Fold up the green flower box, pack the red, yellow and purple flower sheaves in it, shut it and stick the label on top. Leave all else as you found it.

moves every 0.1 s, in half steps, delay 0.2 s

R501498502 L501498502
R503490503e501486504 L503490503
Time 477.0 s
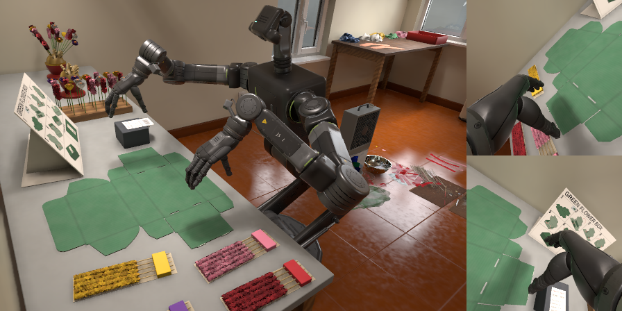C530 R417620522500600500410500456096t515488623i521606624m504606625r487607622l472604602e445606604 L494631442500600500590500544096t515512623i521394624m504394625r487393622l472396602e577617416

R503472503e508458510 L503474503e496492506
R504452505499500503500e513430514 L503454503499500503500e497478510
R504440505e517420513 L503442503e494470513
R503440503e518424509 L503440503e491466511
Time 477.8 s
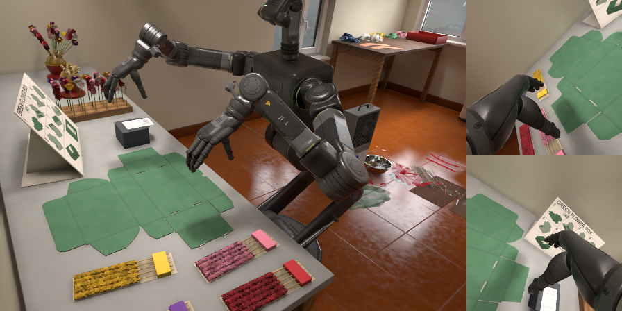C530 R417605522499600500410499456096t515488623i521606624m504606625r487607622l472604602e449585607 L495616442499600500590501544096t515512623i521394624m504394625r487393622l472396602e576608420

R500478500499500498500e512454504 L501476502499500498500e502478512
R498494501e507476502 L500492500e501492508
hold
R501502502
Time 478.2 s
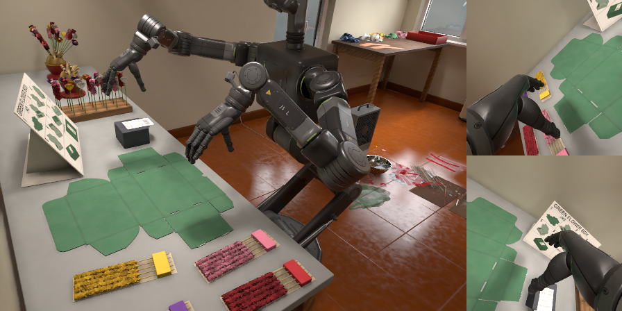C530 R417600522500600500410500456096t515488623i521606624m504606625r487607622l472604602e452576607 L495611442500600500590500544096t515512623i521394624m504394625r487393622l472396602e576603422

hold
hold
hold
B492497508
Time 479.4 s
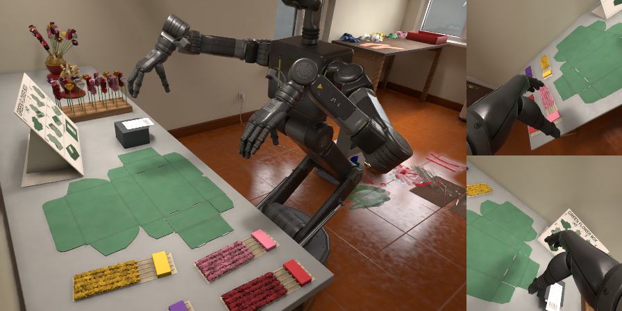C530 R441600519500600499419500442096t515488623i521606624m504606625r487607622l472604602e460576608 L531610453499600499581501558096t515512623i521394624m504394625r487393622l472396602e613604445

hold
hold
hold
hold
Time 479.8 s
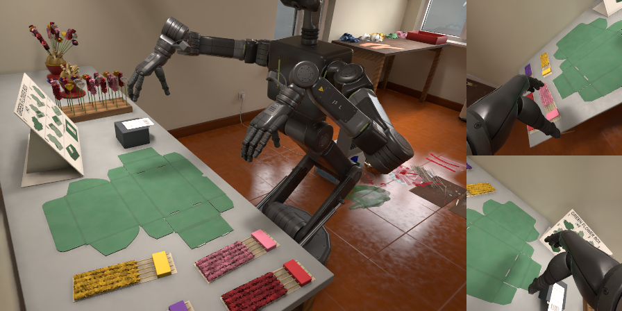C530 R439601517501600500419501442096t515488623i521606624m504606625r487607622l472604602e460576608 L529612451500600501581500558096t515512623i521394624m504394625r487393622l472396602e613604445

hold
hold
hold
hold
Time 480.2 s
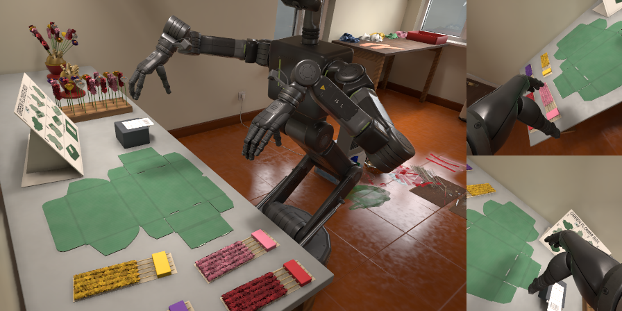C530 R440600518500600500419500442096t515488623i521606624m504606625r487607622l472604602e460576608 L530611452500600500581500558096t515512623i521394624m504394625r487393622l472396602e613604445

hold
Lt502499500i500499499
Lt527482502i501494497m500494499r500498500
Lt554452492i503477488m500480496r499489496l498497498
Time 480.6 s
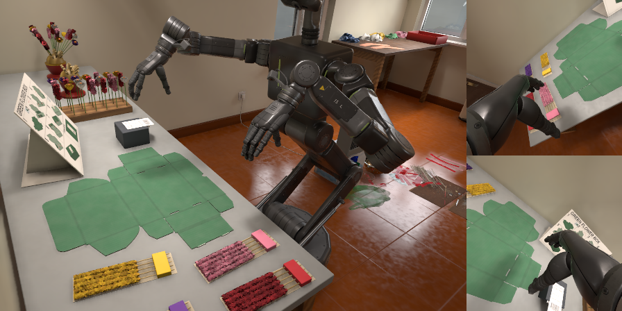C530 R440600518500600500419500442096t515488623i521606624m504606625r487607622l472604602e460576608 L530611452500600500581500558096t516512623i521394624m504394625r487393622l472396602e613604445

Lt557424473i504470481m500466488r497476488l495493495
Lt526411455i504473480m500466484r496471483l491486489
L501498502t489427458m500478486r497480487l490484485
Lm500490491r498490492l493488488
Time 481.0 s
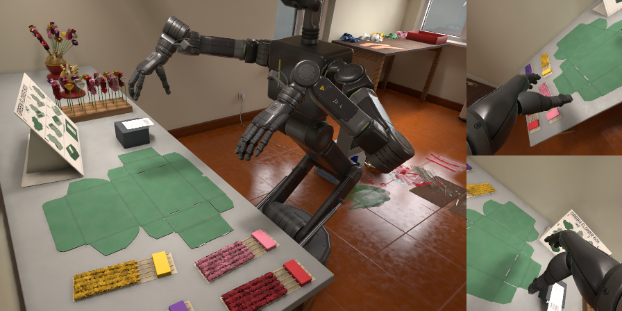C530 R440601517500600500419500442096t515488623i521606624m504606625r487607622l472604602e460576608 L530611452500600500581500558061t581439599i525365607m504361615r485370611l468390599e613604445

R501498502 Lt489487492i501499499m501495495r499495495l497495494
Lt496501504i501506505m500515511r499502502l499500499
Lt493509512i502515512m501569519r502542519l501515510
Lt484515516i502525517m501604487r506590503l508556512
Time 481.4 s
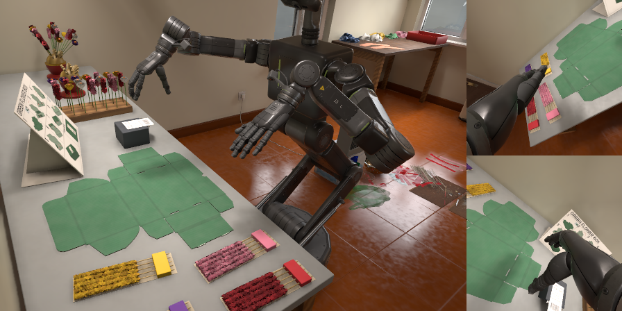C530 R440601517500600500419500442096t515488623i521606624m504606625r487607622l472604602e460576608 L530611452500600500581500558028t562400577i527361602m504353608r483360603l461382591e613604445

Lt476519513i502520513m501586448r507595458l515579482
Lt479512507m501541441r504559440l514561454
Lt488508503i500508504r502516457l510526456
Lt495503501l504502479
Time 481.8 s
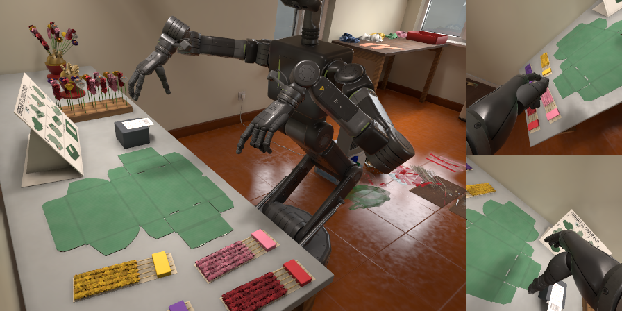C530 R440601517500600500419500442096t515488623i521606624m504606625r487607622l472604602e460576608 L530611452500600500581500558000t537418594i529385619m505460575r490464576l475461579e613604445

Lt500503501m500500496r500499494l501500494
Lt500502501r500498495l500499496
R504500499497500497500 Lt500501500
R512504492493502492500 Lt500500499
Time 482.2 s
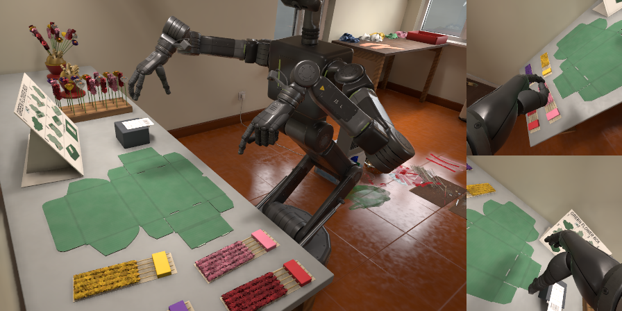C530 R440601517500600500419500442096t515488623i521606624m504606625r487607622l472604602e460576608 L530611452500600500581500558000t533422595i529390621m506460564r490463560l478463556e613604445

R521510482486502484500e499506498 Lt500500499
R530514471482504477500e500506500
R540516461476506466500e500508500
R550516454471508457500e499514498
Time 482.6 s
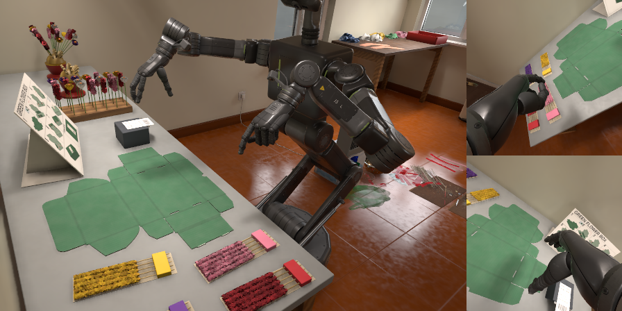C530 R444603513510599492418504443096t515488623i521606624m504606625r487607622l472604602e460577608 L530611452500600500581500558000t533422594i529390621m506460564r490462558l478463555e613604445

R560514446465512446500e499518498
R565508442462516437500e499522498
R568496439458522428500e499522498
R567486437458528415500e500526500
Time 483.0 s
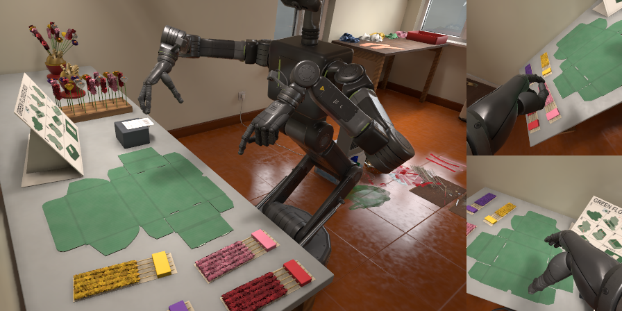C530 R456605502540586469418519446096t515488623i521606624m504606625r487607622l472604602e460580607 L530611452500600500581500558000t533422594i529390621m506460564r490462558l478463555e613604445

R561472437459534404500e501528497
R549460439459538391500e501530497
R529452442462544382500e502532499
R502448449465548372500e502534499
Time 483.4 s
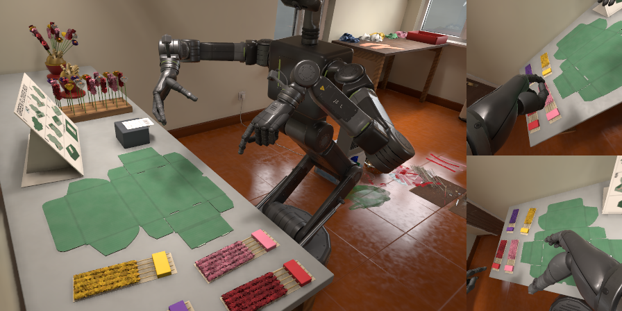C530 R469599488570537439430554453096t515488623i521606624m504606625r487607622l472604602e460585606 L530611452500600500581500558000t533422594i529390621m506460564r490462558l478463555e613604445

R473446457468552363500e502536499
R442456465472556355500e503536503
R412476477474558350500e504538501
R387502492476560348500e506538500
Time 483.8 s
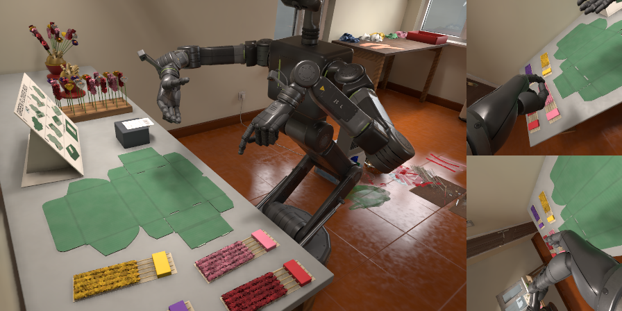C530 R464587477543465417481586453096t515488623i521606624m504606625r487607622l472604602e461591606 L530611452500600500581500558000t533422594i529390621m506460564r490462558l478463555e613604445

R371536506476562343500e506540500
R364562521475564346500e506536498
R362582534471566347500e507532496
R367598549470570350500e506528494
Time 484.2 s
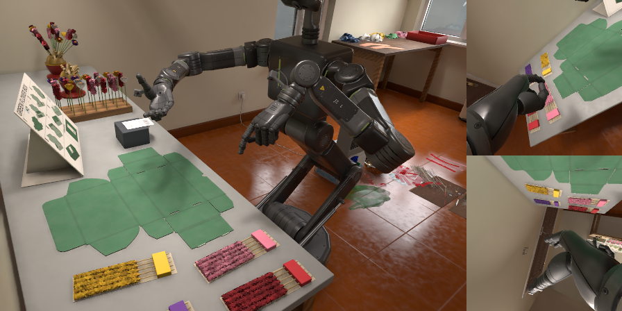C530 R437591477458449425541563434096t515488623i521606624m504606625r487607622l472604602e462598606 L530611452500600500581500558000t533422594i529390621m506460564r490462558l478463555e613604445

R385616560468574355500e508526491
R416630569469574367500e508522491
R437636576472578374500e508520491
R456622582471578385500e506518494
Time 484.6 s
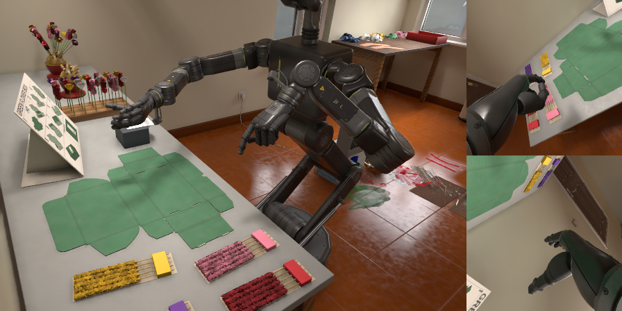C530 R412615490406510467534502406096t515488623i521606624m504606625r487607622l472604602e463603605 L530611452500600500581500558000t533422594i529390621m506460564r490462558l478463555e613604445

R466590586472580398500e504512494
R472558586471580408500
R482536578474574416500
R496528569475566422500
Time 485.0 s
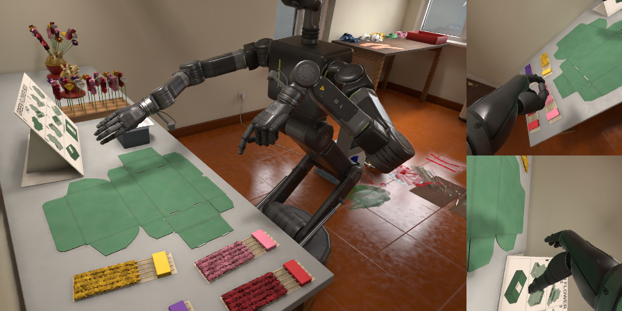C530 R405638507429570505473479406096t515488623i521606624m504606625r487607622l472604602e464606604 L530611452500600500581500558000t533422594i529390621m506460564r490462558l478463555e614604445

R509522558481558431500
R521516550485550437500
R526510540488542445500
R527506531490534451500
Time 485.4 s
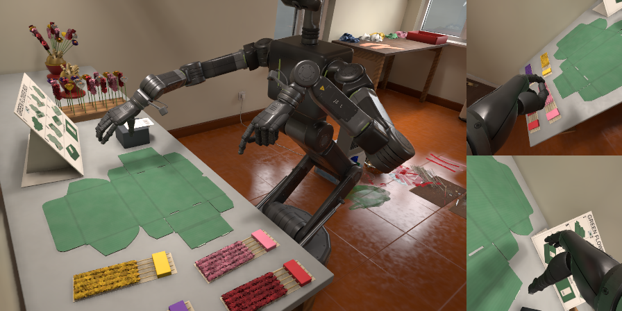C530 R408644519475596512430491429096t515488623i521606624m504606625r487607622l472604602e464607604 L530611452500600500581500558000t533422594i529390621m506460564r490462558l478463555e614604445

R525504523493526460500
R523502518496520470500
R517500513497514480500
R511498507498508488500
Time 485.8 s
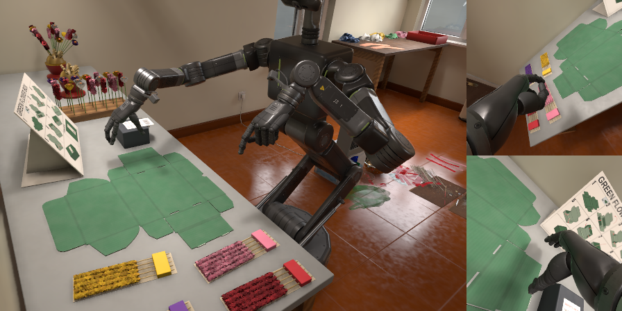C530 R414646524506599508417510444096t515488623i521606624m504606625r487607622l472604602e464607604 L530611452500600500581500558000t533422594i529390621m506460564r490462558l478463555e614604445

R504496505500502494500
hold
hold
hold
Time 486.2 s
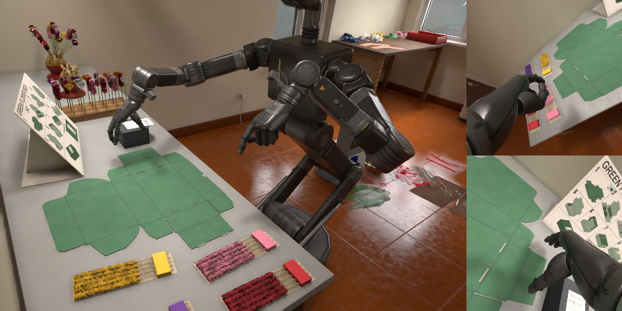C530 R416646525512599508416514447096t515488623i521606624m504606625r487607622l472604602e464607604 L530611452500600500581500558000t533422594i529390621m506460564r490462558l478463555e614604445

hold
hold
hold
R501496504
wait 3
L488514496498502501500
L470530487499504503500
L450554477498506505500
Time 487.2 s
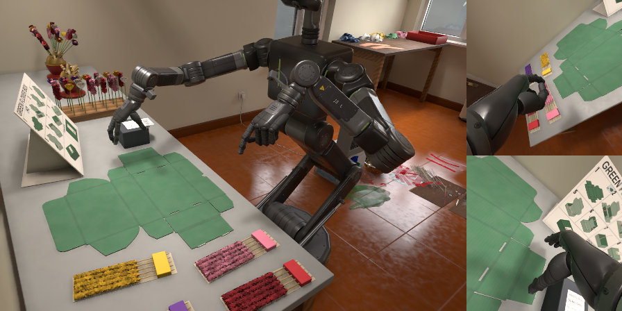C530 R416645525512599508416514447096t515488623i521606624m504606625r487607622l472604602e464607604 L529611452500600500581500558000t533422594i529390621m506460564r490462558l478463555e613604445

L437568469496506508500
L429578465494508508500
L426580464494508508500
L428580463494508508500
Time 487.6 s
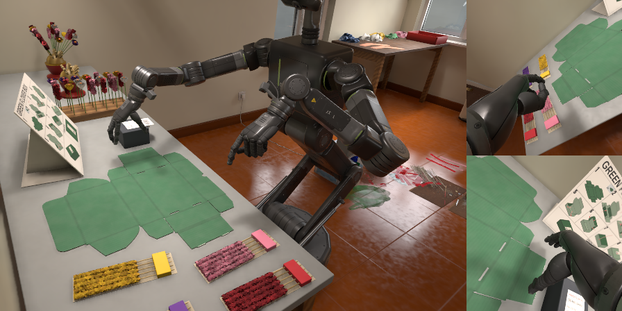C530 R415645525512599508416514447096t515488623i521606624m504606625r487607622l472604602e464607604 L519622447497600499583503555000t533422594i529390621m506460564r490462558l478463555e610611447

L428580463494508508500
L426580464492508509500
L426578464493506511500
L426580464495508510500
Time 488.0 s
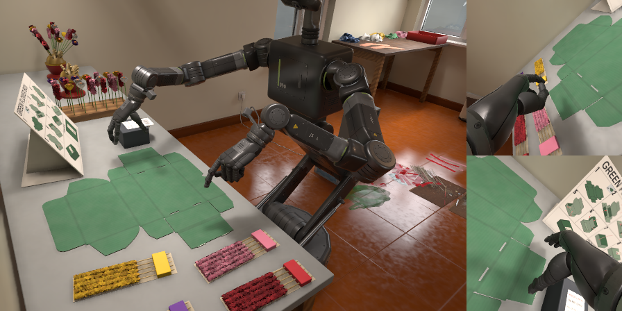C530 R415645525512599508416514447096t515488623i521606624m504606625r487607622l472604602e464607605 L505638439492600496586509550000t533422594i529390621m506460564r490462558l478463555e603618450

L431576464494508508500
L441562469494506508500
L456546477496504506500
L477524487498502505500
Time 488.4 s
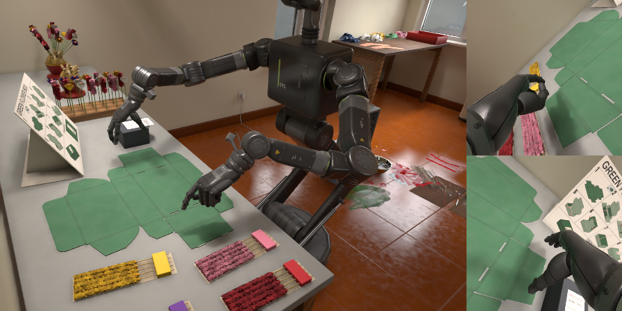C530 R415645525512599508416514447096t515488623i521606624m504606625r487607622l472604602e464607605 L490654432487599494588514545000t533422594i529390621m506460564r490462558l478463555e594624455

hold
hold
hold
hold
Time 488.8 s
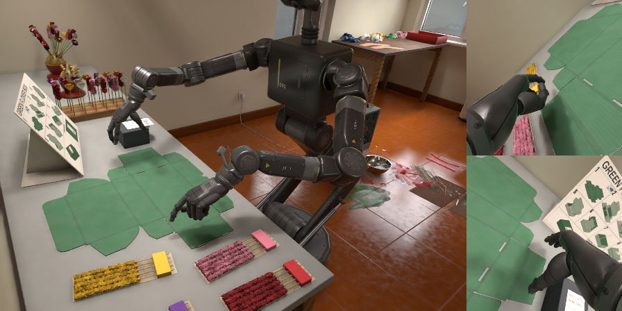C530 R415645525512599508416514447096t515488623i521606624m504606625r487607622l472604602e464607605 L486659430485599493588517544000t533422594i529390621m506460564r490462558l478463555e592625456

hold
hold
L501494502
hold
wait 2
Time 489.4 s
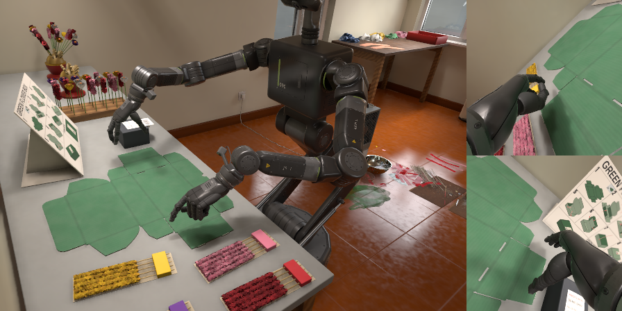C530 R415645525512599508416514447096t515488623i521606624m504606625r487607622l472604602e464607605 L486658430484598493588517544000t533422594i529390621m506460564r490462558l478463555e592625456

R500530500 L498534501
R500564500 L496564499
R500588500 L497560499
R499580498498500501500 L497524499
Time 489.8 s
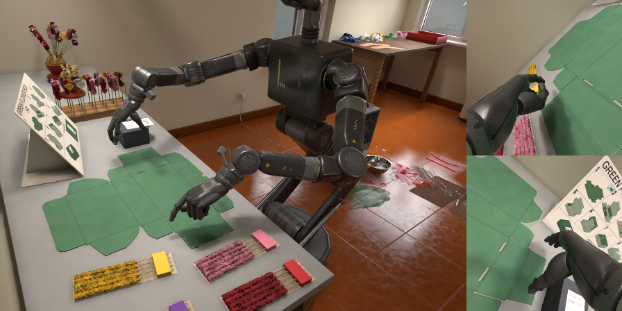C530 R415649525512599508416514447096t515488623i521606624m504606625r487607622l472604602e465610604 L485662429484598493588517544000t533422594i529390621m506460564r490462558l478463555e591627457

R500564500 L500514500
R503546501 L503524503
R501534502 L503532503
R500528500 L503530501e499506503
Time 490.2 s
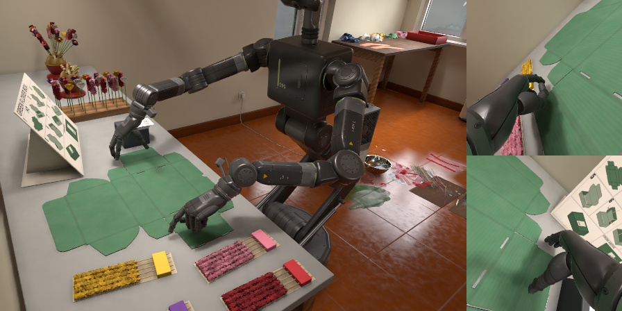C530 R415664524512599507417514447096t515488623i521606624m504606625r487607622l472604602e468615604 L485669429484598493588517544000t533422594i529390621m506460564r490462558l478463555e591629459

R500516500 L501518502
hold
hold
Rm500502501
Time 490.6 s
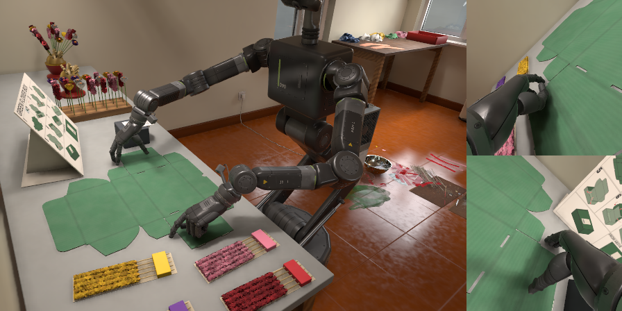C530 R415668524511599506416512447096t515488623i521606624m504605625r487607622l472604602e468617603 L485674429484598492588518544000t533422594i529389621m506460564r490462558l478463555e591630459

Rm501503501 L500502500
R506510506 L503502503
R512508511m501504500 L509500508i500502501
R519508513m501504500e497500516 L515498512
R525508511 L517498513
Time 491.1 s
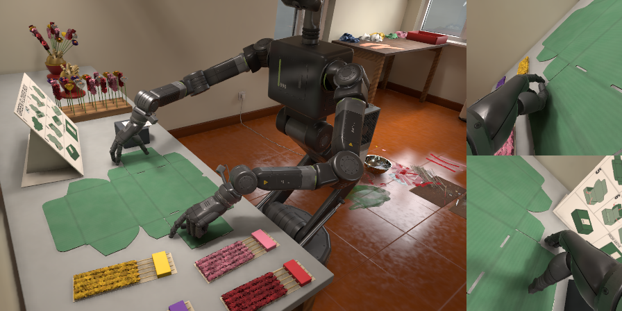C530 R415668524510599506416512447096t515488623i521606624m504605625r487607622l472604602e468617605 L485674430483598492588518544000t533422594i529389621m506460564r490462558l478463555e592630459

R534506514 L525498519i500504501
R545506521m501495502 L534500526
R550506529m501492502 L544500531
R554506534m500491503 L547500533i500504501
